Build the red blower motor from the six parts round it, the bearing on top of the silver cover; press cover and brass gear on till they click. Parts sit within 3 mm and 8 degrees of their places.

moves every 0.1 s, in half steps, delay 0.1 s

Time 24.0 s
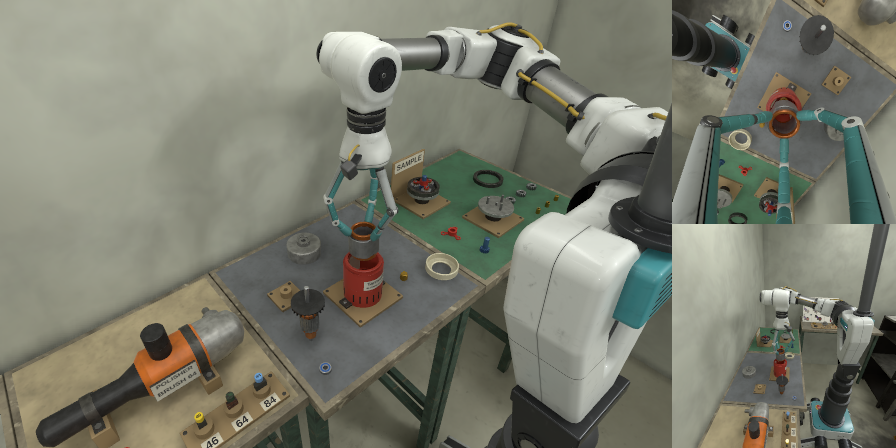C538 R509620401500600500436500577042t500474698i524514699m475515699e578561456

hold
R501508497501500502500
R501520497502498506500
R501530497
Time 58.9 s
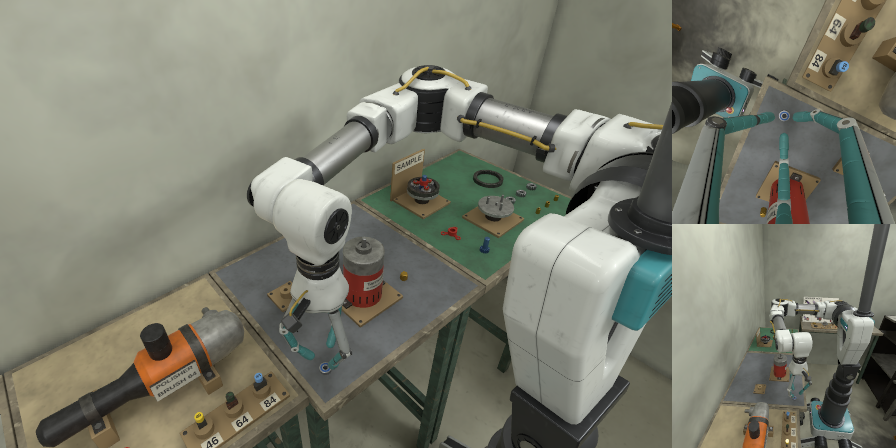C538 R491652357500600500442500582033t500477700i519511700m481511700e538571431

R500546500
R500550500
R500544500
R501534497
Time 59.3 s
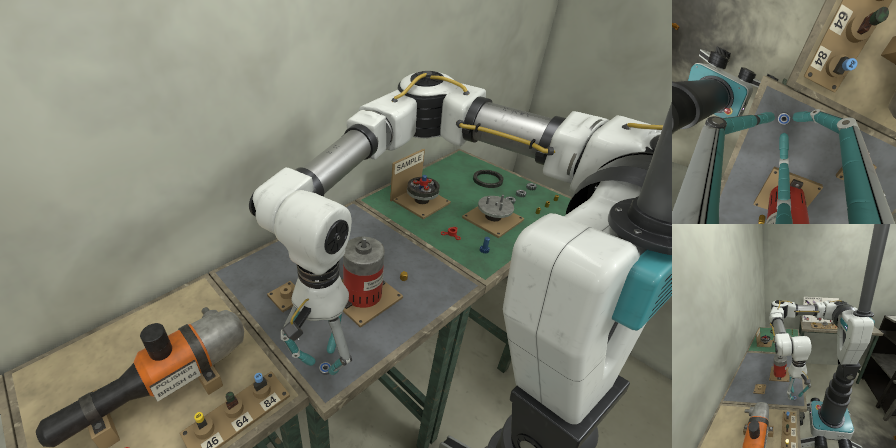C538 R491658357500600500442500582033t500477700i519511700m481511700e538575431

R499520498
hold
hold
Rt500503500i497498500m502498500
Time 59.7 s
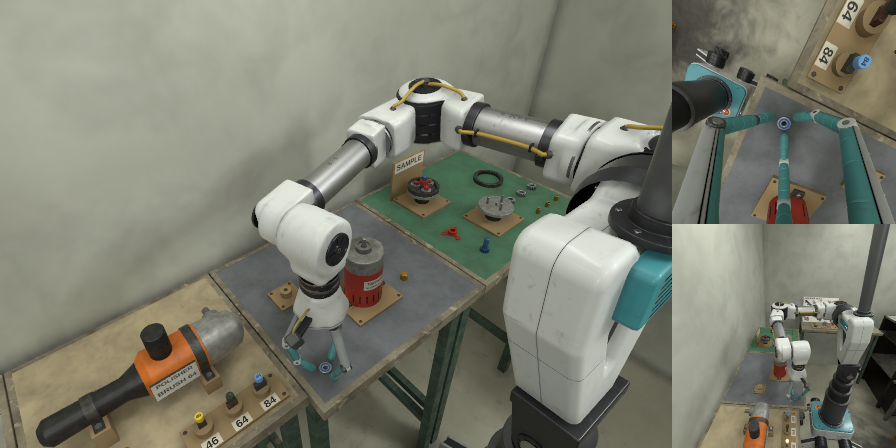C538 R491662357500600500442500582033t500477700i519511700m481511700e538576431

R501500497t500505500i496497500m504497500
Rt500505500i496497500m504497500
Rt500505500i496497500m505498500
Rt500505500i496498500m505498500
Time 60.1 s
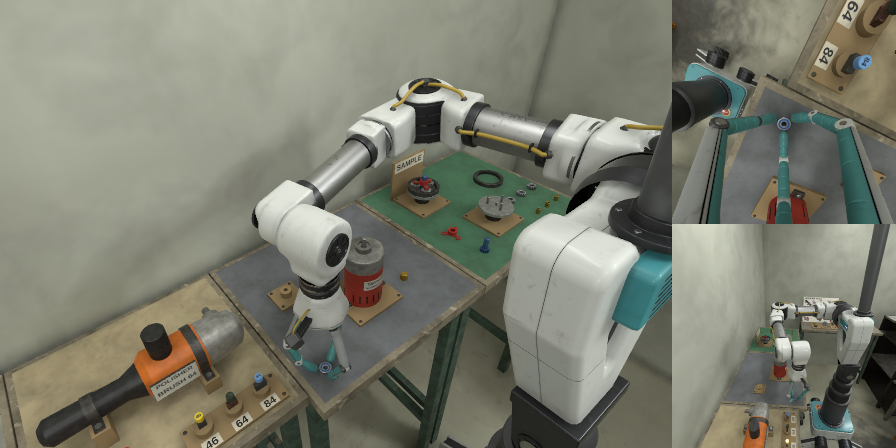C538 R491662357500600500442500582023t500482700i515509700m484509699e538576431

Rt500504499i495498499m505498499
Rt500510496i486492494m514492494
R499502498t500517493i477487490m523487490
Rt500518492i474485488m525485488
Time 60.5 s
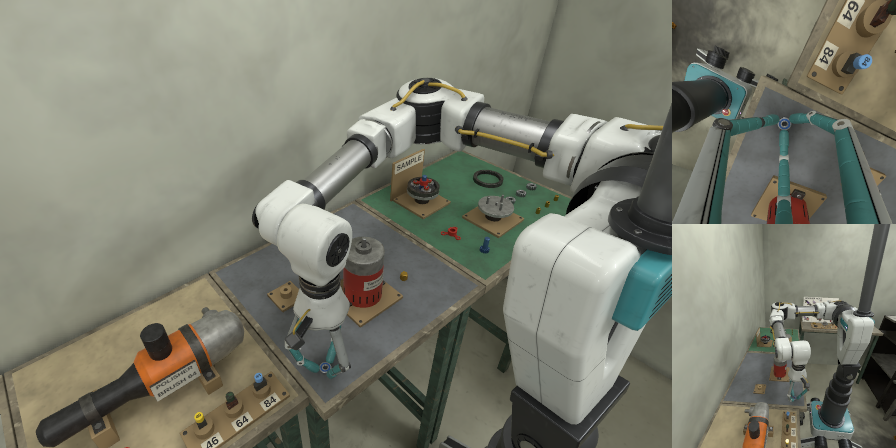C538 R491662357500600500442500582017t500486699i513507699m487507699e538576431

Rt500515494i477487490m522488490
Ri480490492m519489492
Rt500513495i479489491m521489491
Rt500514495i478488491m522488491
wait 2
R499498498
R499488498
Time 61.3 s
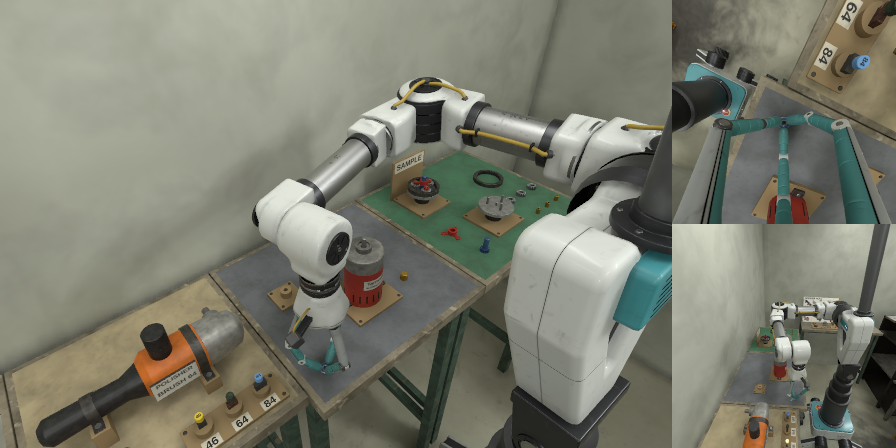C538 R491661357500600500442500582010t500490697i510505698m490505698e538576431

R501472502
R505454507
R511430524
R517412541
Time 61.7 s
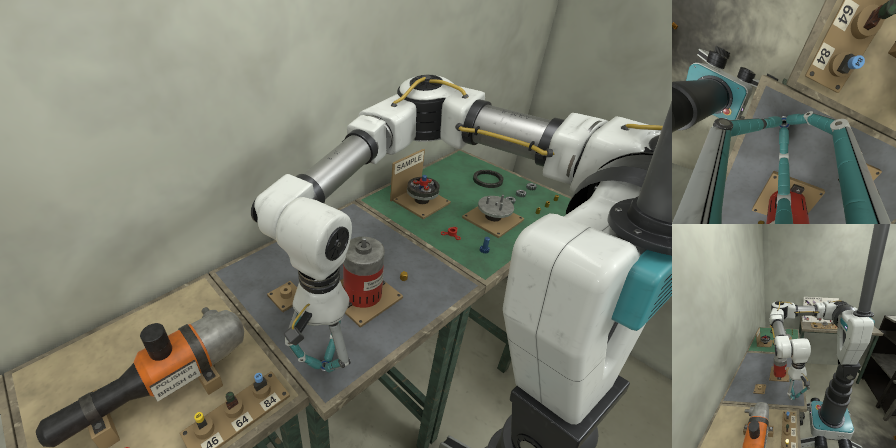C538 R491657358500600500442500582009t500490697i511504698m490506698e539573432

R526402559
R531400572
R536402580
R537404589
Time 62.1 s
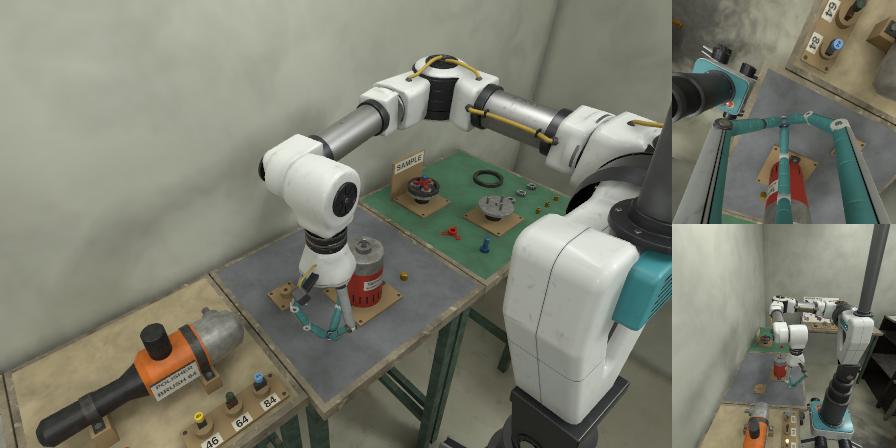C538 R495643367500600500442500582009t500490697i511504698m491506698e548565440

R539410592
R540414596
R543418597
R541422598
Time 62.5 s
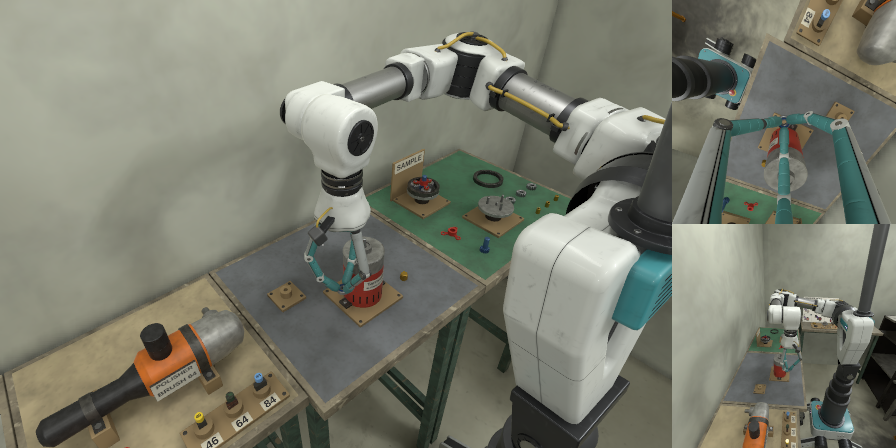C538 R501629382499600500442500582009t500490697i511504698m491506698e562559449

R539430594
R537444587e585480532
R530468568e569490525
R522492547
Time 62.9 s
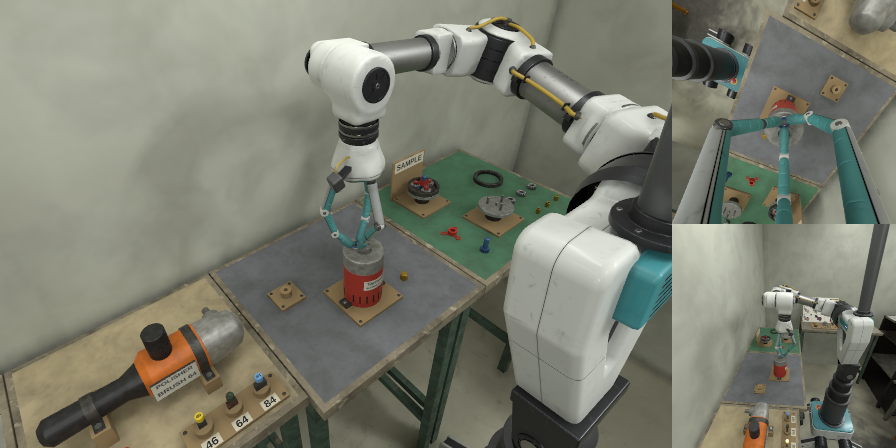C538 R507619396499600500442500582009t500490697i511504698m491506698e576556454

hold
R504506509
hold
R499500498
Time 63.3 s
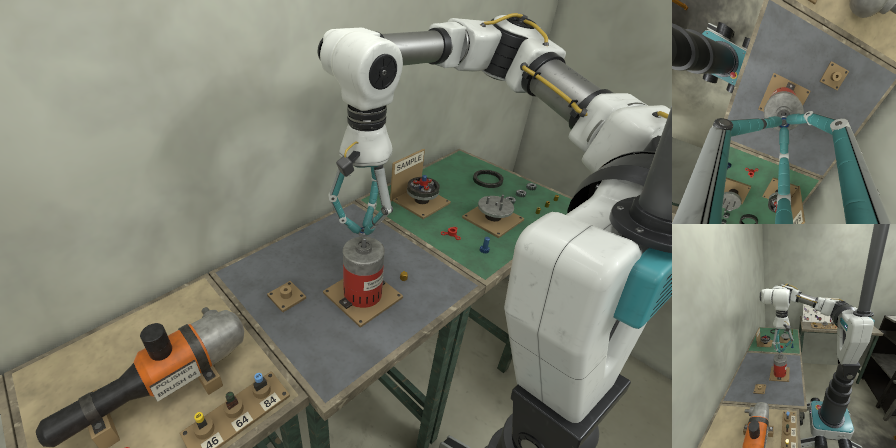C538 R509619401500600500442500582009t500490697i511504698m491506698e579556455

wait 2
R500506496
R500514496
R500520496
R500522496
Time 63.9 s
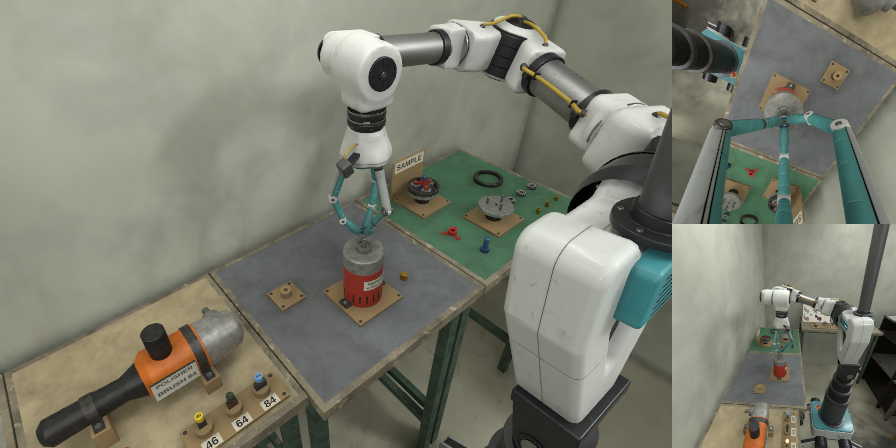C538 R509620401500600500442500582009t500490697i511504698m491506698e578557455

R500524496
R500524496
R499526498
R499530498
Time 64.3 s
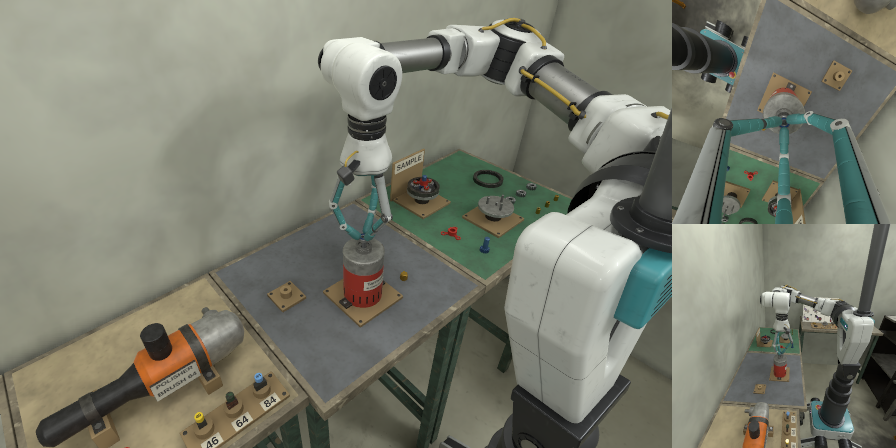C538 R509623401500600500442500582009t500490697i511504698m491506698e578558456

R500530500
R500526500
hold
hold
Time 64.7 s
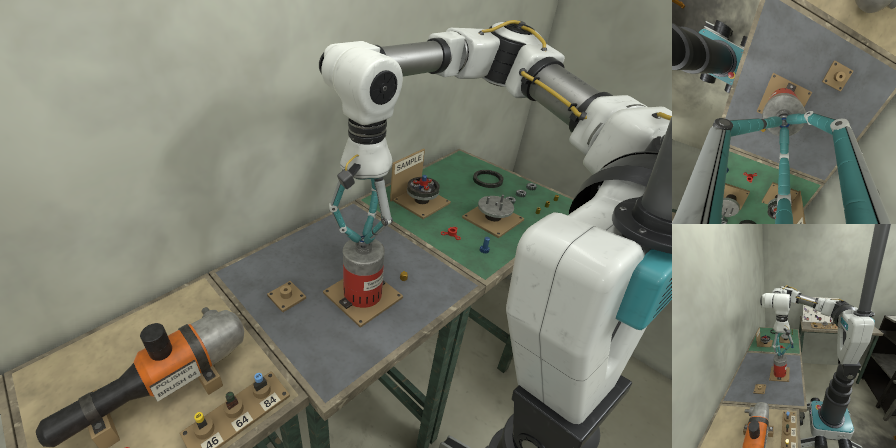C538 R509624401499600500442499582009t500490697i511504698m491506698e579559456

hold
hold
R499524498499506498500t500524490i466482482m532481482
R499528498499512498500t500530486i458478475m539477476
R501532497499516498500t500531485i457477474m540476475
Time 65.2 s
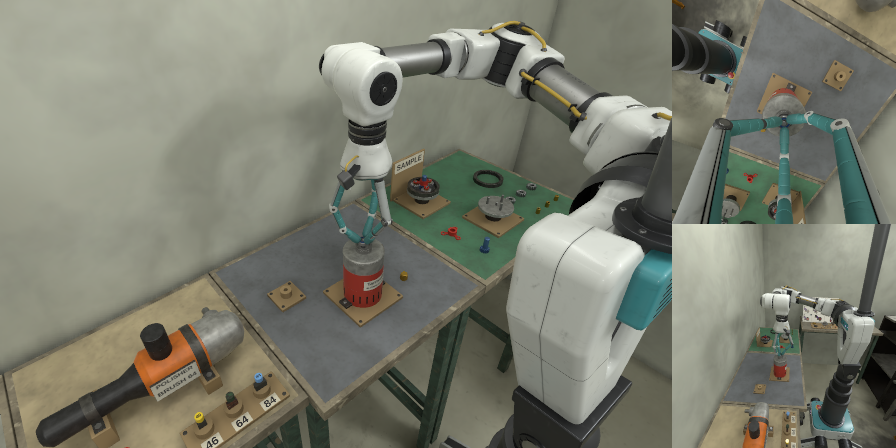C538 R509625401499600500444500583009t500490696i511505698m491506698e578560456

R501534497500518500500t500531485i456477473m541475474
R501536497502518499500t500533484i454476471m543474472
R501536497501520497500t500534483i453475469m544473470
R499540498501520497500m545473470
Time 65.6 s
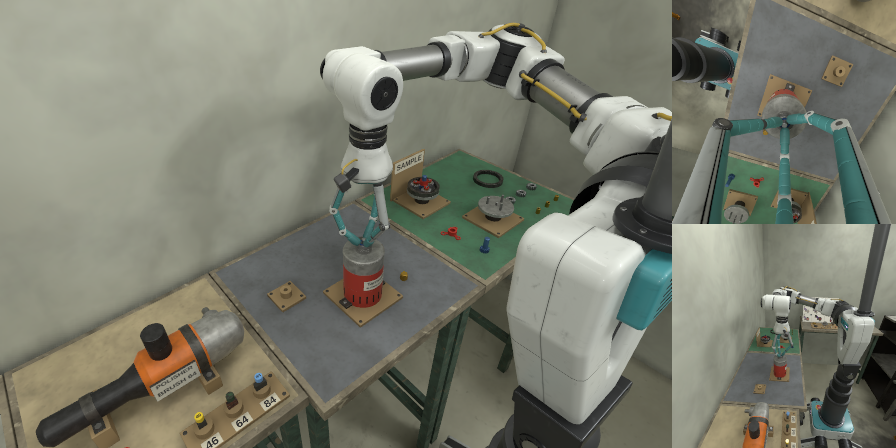C538 R510626401499600500452499588009t500491696i512505698m491507698e579560456

R497544499499520498500
R499540498499514498500
hold
hold
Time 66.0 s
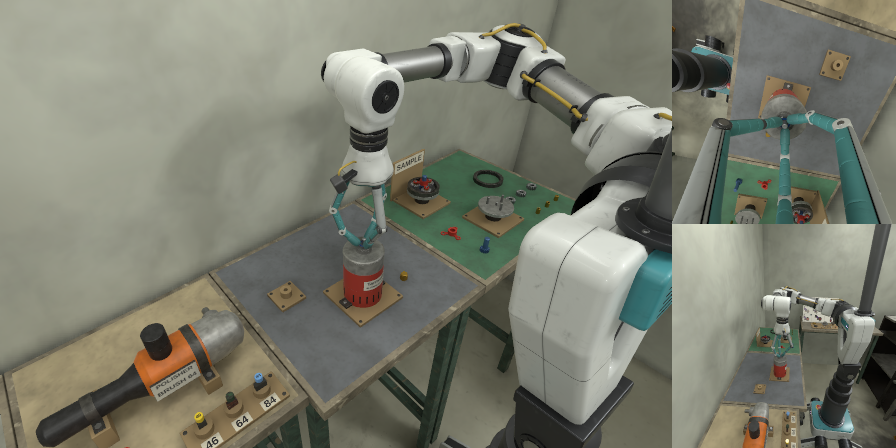C538 R510627401498600500460499591010t500491696i512505697m491507697e579561456

hold
hold
R497524499
R497510499
R499502498
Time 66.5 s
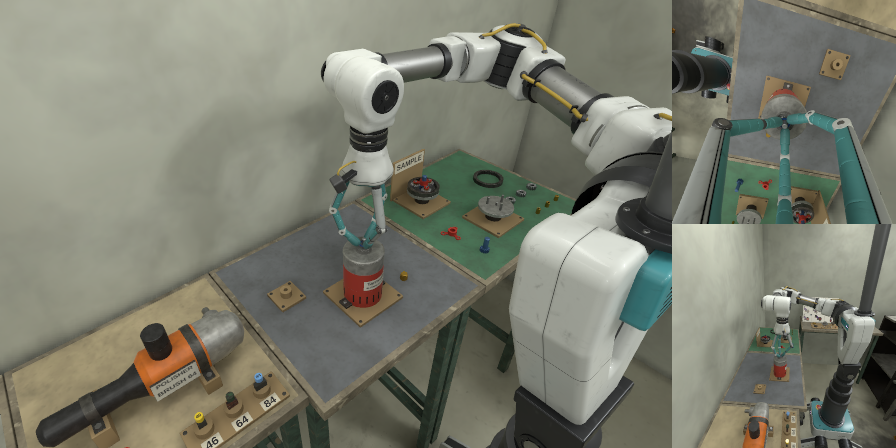C538 R510627401499600500460499592010t500490696i512505697m491507697e578561456

R499496496i453475472m544473472
R499494496t500524489i464482481m533479481
Rt500505499i487495496m510493496
Rt500491503i504505502m493503502
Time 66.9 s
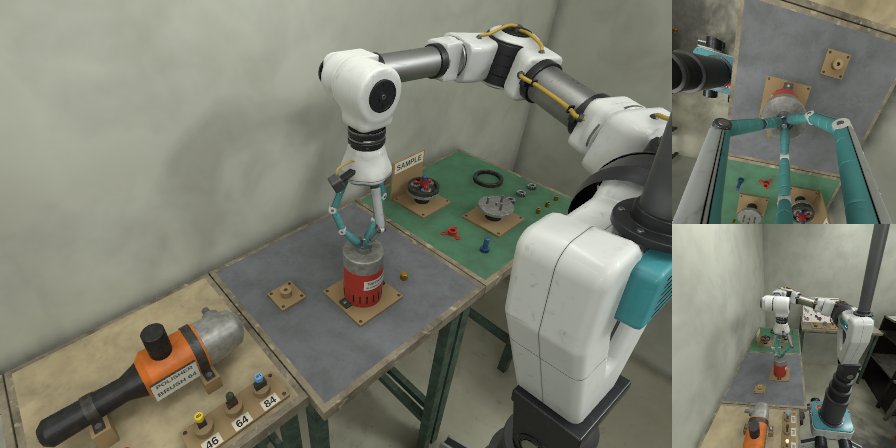C538 R509627401500600500460500592010t500490696i512505697m491506697e578560456

R500496496t500488503i507506502m490505502
Rt500487504i509507503m489506503
Rt500495501i505503501m495503501
Rt500501500i501500500
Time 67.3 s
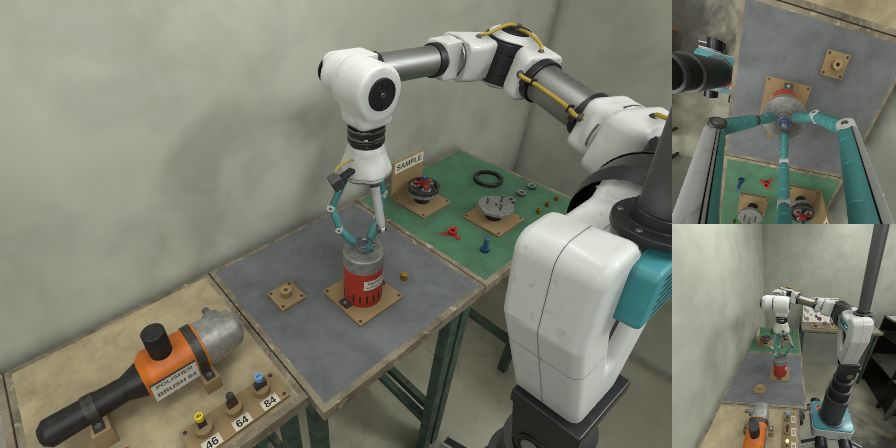C538 R509626401500600500460500592031t500477700i518511700m481511700e578560456

R499498498m501499500
R499484498t500501500
R502468499
R515454505500502500500e522474502
R533452515
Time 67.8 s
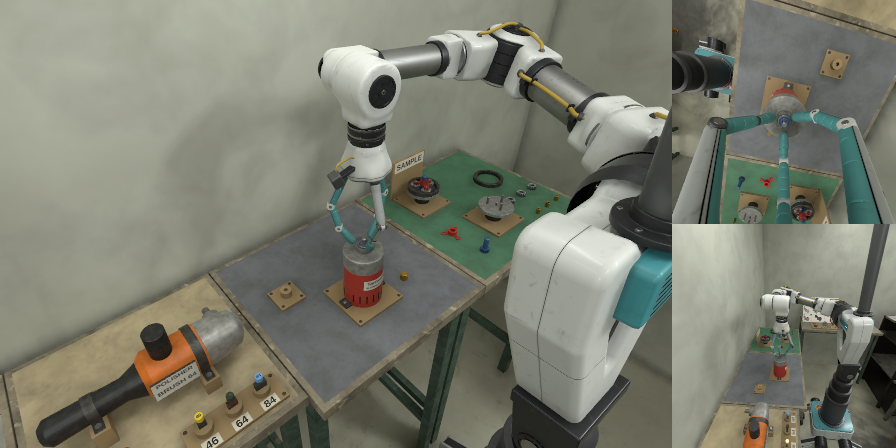C538 R510624401500600500460500592030t500479700i519510699m481510700e579558456

R566470533500504500500
R592498547500506500500
R601538552500508500500
R595574548500508500500
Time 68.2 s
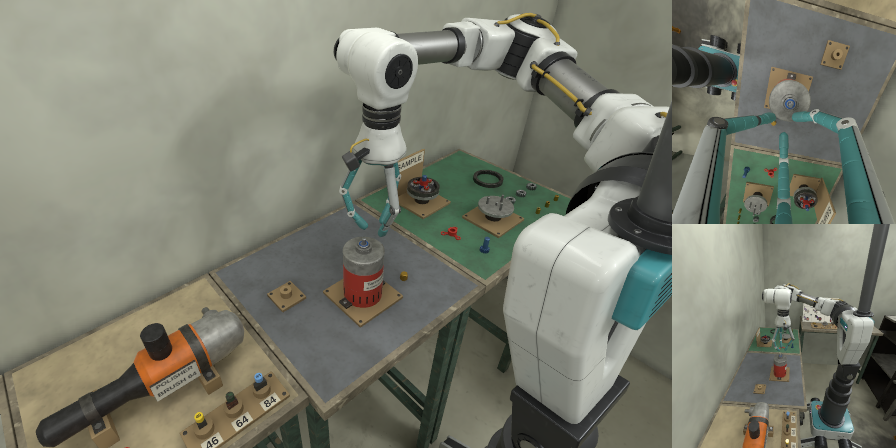C538 R519620406499600500462500593030t500479700i519510699m481510700e593558459

R573604537501508497500e592562519
R552620525501508497500e566564512
R530620512e541562508
R517608504500506500500e527554503
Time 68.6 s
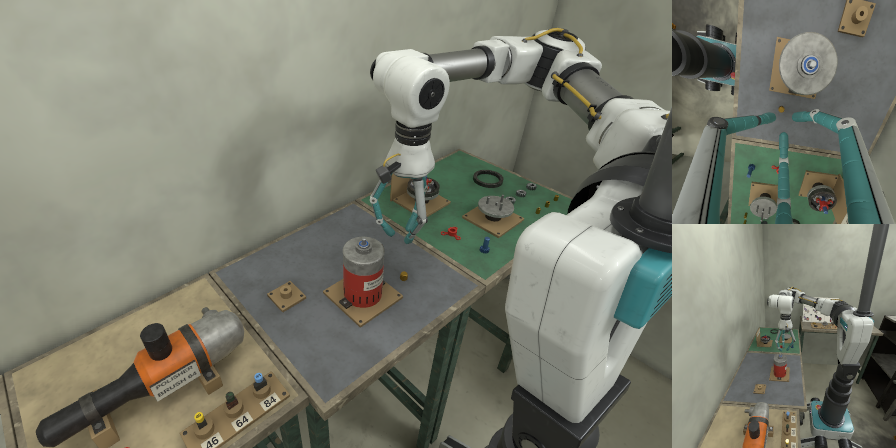C538 R531636413500600500467500594030t500479700i519510699m481510700e605568462

R506584500
R503560497
R501536497
hold
